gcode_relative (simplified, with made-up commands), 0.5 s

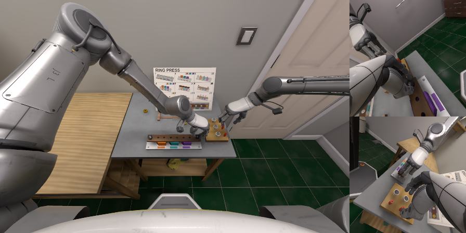R 498 -286 122, 0 0 -100, 0 100 0, 50, tips 13 18 134, 25 84 136, 7 84 135, -11 43 71. L 450 -124 72, 0 1 -100, -1 100 1, 16, tips 16 -33 135, 26 -66 136, 7 -65 135, -11 -44 67. Base. Head 0 50. Camera 133 -2 607, 64 0 -77, 0 -100 0

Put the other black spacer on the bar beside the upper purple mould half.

T2 G91 G1 X0.0 Y0.2 Z-2.6 A0.0 B0.0 C0.0 S1.3
